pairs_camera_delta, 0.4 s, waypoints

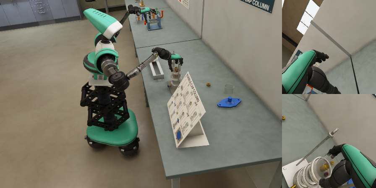R 256 -198 1529, 32 74 59, 77 -57 30, 70, tips 15 4 124, 24 89 126, 6 89 125, -10 43 56, -22 42 51. L 96 -737 2023, 52 45 73, -77 61 17, 96, tips 15 12 123, 21 -106 124, 4 -106 125, -13 -107 122, -28 -104 102. Base. Camera 1740, -11 -81 -58

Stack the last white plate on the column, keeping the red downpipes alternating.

R: position x=+0 y=+0 z=+0 grip=+26 thumb thumb_x=+0 thumb_y=-14 thumb_z=-1 index index_x=+0 index_y=+14 index_z=-1 middle middle_x=+0 middle_y=+14 middle_z=+0 ring ring_x=+0 ring_y=-2 ring_z=+7 little little_x=+0 little_y=-2 little_z=+5 | L: position x=+0 y=+0 z=+0 | base forward=+0 left=+0 turn_left=+0.0
